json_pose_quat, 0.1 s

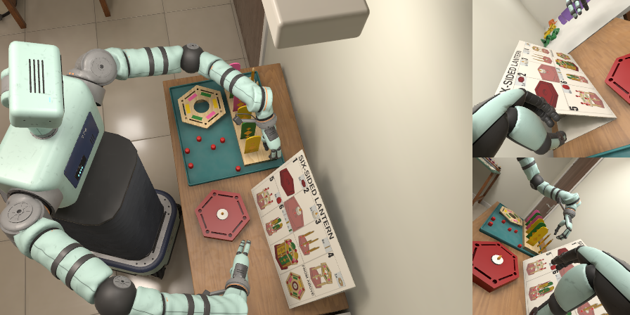R 584 -161 199, -3 32 -95, 7 94 32, 81, tips 13 -10 103, 18 89 104, 3 90 105. L 600 196 195, 0 -1 -100, -72 69 -1, 16, tips 13 -26 103, 19 -54 105, 6 -55 105. Base. Camera 601 -368 1439, -7 38 -92, 97 23 2
{"right": {"position": [0.584, -0.161, 0.199], "rotation": [0.019, -0.034, -0.986, -0.164], "gripper": 0.081, "thumb": [0.013, -0.010, 0.103], "index": [0.018, 0.089, 0.104], "middle": [0.003, 0.090, 0.105]}, "left": {"position": [0.600, 0.196, 0.195], "rotation": [0.000, -0.394, 0.919, -0.003], "gripper": 0.016, "thumb": [0.013, -0.026, 0.103], "index": [0.019, -0.054, 0.105], "middle": [0.006, -0.055, 0.105]}, "base": [0.000, 0.000, 0.000]}

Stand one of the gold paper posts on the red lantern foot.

{"left": {"position": [0.609, 0.243, 0.188], "rotation": [0.001, -0.386, 0.923, -0.001], "gripper": 0.024, "thumb": [0.013, -0.021, 0.104], "index": [0.020, -0.058, 0.105], "middle": [0.006, -0.057, 0.105]}}
